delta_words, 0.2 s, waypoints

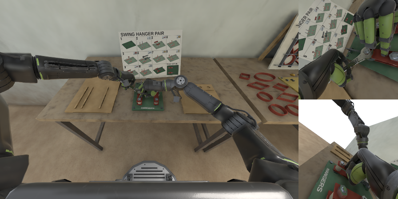R -47 418 378, -62 79 3, -79 -62 1, 0, tips 21 44 80, 17 48 125, 6 44 75, -10 40 66, -22 38 60. L -124 433 470, -5 99 13, -60 8 -79, 4, tips 17 -32 107, 18 -58 108, 7 -45 62, -10 -43 56, -22 -42 51. Base. Head 0 50. Camera 462, 0 76 64, 100 0 0

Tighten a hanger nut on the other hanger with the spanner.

R down 11 near 1 tipright 1t500500500i499498499m500500500r500500500l500500500 L right 4 up 1 away 4 cw 2 close 4t503477485i505520484m500500500r500500500l500500500 B500500500
